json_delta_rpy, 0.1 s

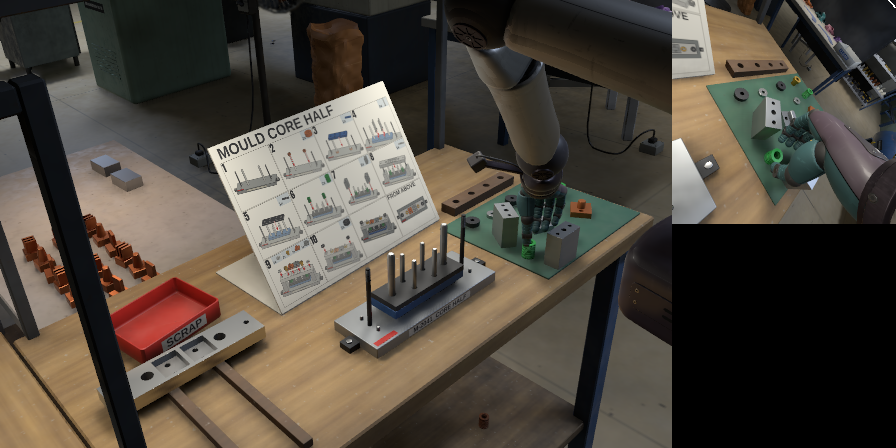R 551 -133 52, 0 0 -100, 65 -76 0, 33, tips 15 23 125, 21 70 125, 4 71 125, -12 72 122, -28 73 109. Base. Camera -212 664 702, 76 -41 -50, -50 -87 -6

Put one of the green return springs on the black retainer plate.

{"arm": {"position": {"x": 0.3, "y": 0.2, "z": -4.6}, "grip": 0.35}}
